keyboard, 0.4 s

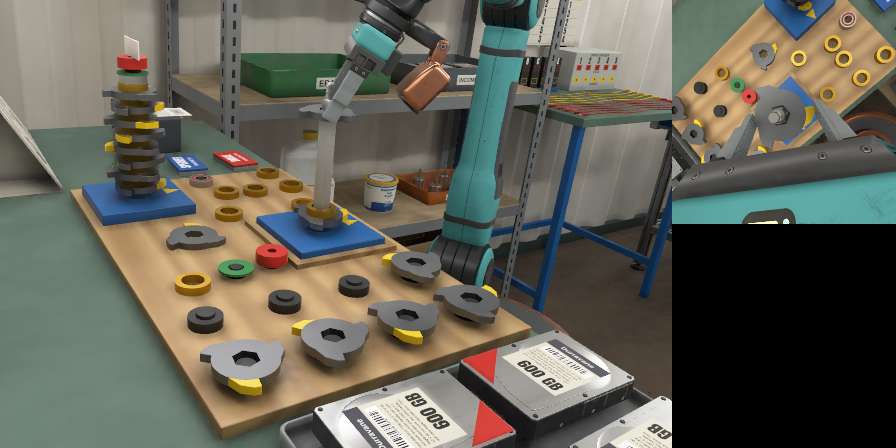R 9 179 882, -45 89 -2, -4 0 100, 81. Camera 1255, 3 38 93, 100 -8 0

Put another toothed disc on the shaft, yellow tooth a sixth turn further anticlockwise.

> f65 k1 x14
